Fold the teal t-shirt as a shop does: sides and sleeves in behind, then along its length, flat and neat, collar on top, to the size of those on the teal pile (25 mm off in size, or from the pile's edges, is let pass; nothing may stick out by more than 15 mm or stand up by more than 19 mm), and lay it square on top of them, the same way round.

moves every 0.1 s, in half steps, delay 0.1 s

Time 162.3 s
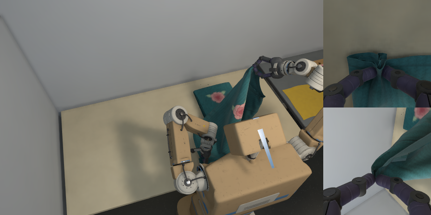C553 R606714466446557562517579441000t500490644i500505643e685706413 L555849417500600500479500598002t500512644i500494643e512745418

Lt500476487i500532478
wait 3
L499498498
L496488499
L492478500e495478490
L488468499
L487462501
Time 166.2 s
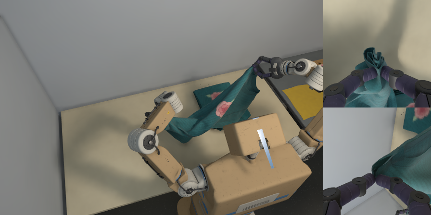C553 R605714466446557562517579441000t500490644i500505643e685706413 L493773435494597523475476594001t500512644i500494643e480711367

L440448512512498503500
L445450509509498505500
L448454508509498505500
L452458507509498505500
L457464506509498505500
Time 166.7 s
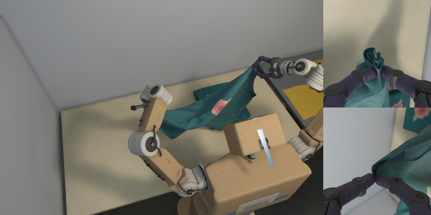C553 R605714466446557562517579441000t500490644i500505643e685706413 L478760438492595532474467591001t500512644i500494643e481709364

L461468505507498504500i500532479
L465472505506500502500
L474478503504500501500t500476486
L485486500t500475486
L496492499503498503500
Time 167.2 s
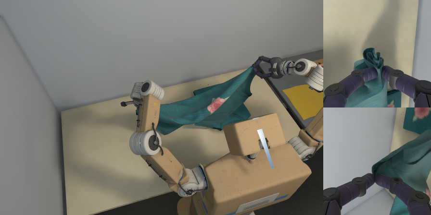C553 R605714466446557562517579441000t500490644i500505643e685706413 L469754440490593535474463589001t500512644i500494643e483709365

hold
hold
L502498499500500500500
hold
B500501500
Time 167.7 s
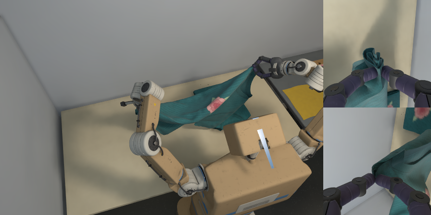C553 R605714466446557562517579441000t500490644i500505643e685706413 L469754440489593536474462589001t500512644i500494643e483709364

L501496496 B500508500
B500520500
B499532500
R489496495501500498500 B499543500
B499552500
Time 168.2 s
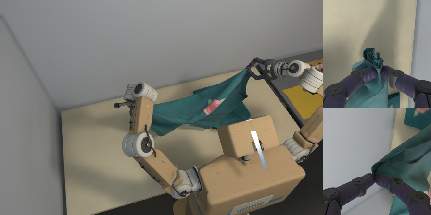C553 R593714462446558562517579441000t500490644i500505643e671706409 L457754436489593536474462589001t500512644i500494643e470709360

B499559500
B499562501
R501496496 B499562501
B499559500
B499555500
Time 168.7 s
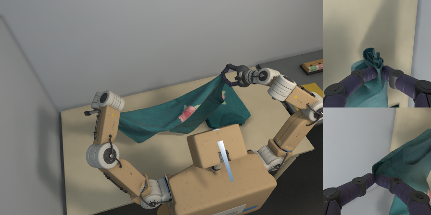C553 R562714452447558562517579441000t500490644i500505643e641706400 L425754426489593536474462589001t500512644i500494643e440709350

B499548500
B499536500
B499524501
B500512501
hold
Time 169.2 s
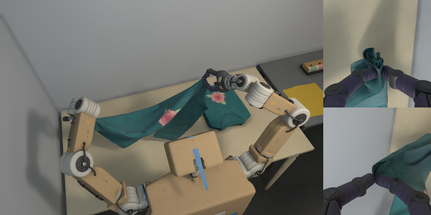C553 R545714447446558562517579441000t500490644i500505643e625706395 L409754420489593536474462589001t500512644i500494643e424708345

hold
hold
hold
R499496496
hold
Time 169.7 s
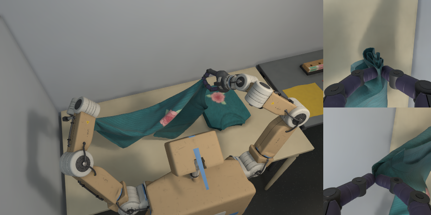C553 R545714447446558562518579441000t500490644i500505643e625706395 L409754420489593536474462589001t500512644i500494643e423709345

R504498499 L504496499
hold
hold
hold
hold
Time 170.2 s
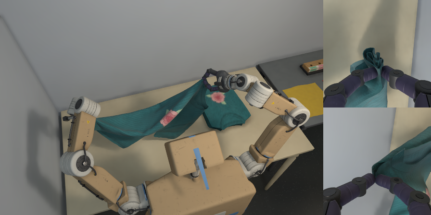C553 R546714447446558562517579441000t500490644i500505643e625706395 L410754421489593536474462589001t500512644i500494643e423709345

hold
hold
hold
hold
hold
